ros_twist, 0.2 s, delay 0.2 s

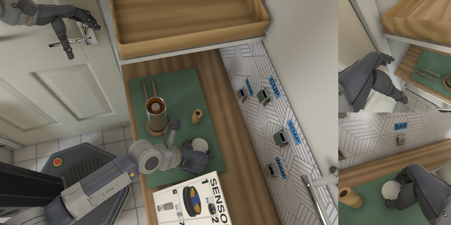R 583 -139 33, 46 37 -81, 63 -78 0, 36, tips 15 9 124, 15 77 125, 6 44 68, -10 40 60, -21 39 55. L 354 226 242, 27 -34 -90, -77 -63 1, 96, tips 15 12 123, 21 -106 124, 4 -106 125, -13 -107 122, -28 -104 102. Base. Camera 410 -261 786, 15 34 -93, 93 -36 2

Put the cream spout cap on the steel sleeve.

right_twist: {linear: {x: -0.176, y: 0.037, z: 0.022}, angular: {x: 0.01, y: 0.01, z: -1.08}}
right_gripper: {position: 0.021}
right_thumb: {thumb_x: 0.000, thumb_y: 0.000, thumb_z: 0.000}
right_index: {index_x: 0.000, index_y: 0.000, index_z: 0.000}
right_middle: {middle_x: 0.000, middle_y: 0.000, middle_z: -0.005}
right_ring: {ring_x: 0.000, ring_y: 0.000, ring_z: 0.000}
right_little: {little_x: -0.002, little_y: 0.005, little_z: -0.007}
left_twist: {linear: {x: 0.000, y: 0.000, z: 0.000}, angular: {x: 0.00, y: 0.00, z: 0.00}}
left_gripper: {position: 0.096}
left_thumb: {thumb_x: 0.000, thumb_y: 0.000, thumb_z: 0.000}
left_index: {index_x: 0.000, index_y: 0.000, index_z: 0.000}
left_middle: {middle_x: 0.000, middle_y: 0.000, middle_z: 0.000}
left_ring: {ring_x: 0.000, ring_y: 0.000, ring_z: 0.000}
left_little: {little_x: 0.000, little_y: 0.000, little_z: 0.000}
cmd_vel: {linear: {x: 0.000, y: 0.000}, angular: {z: 0.00}}
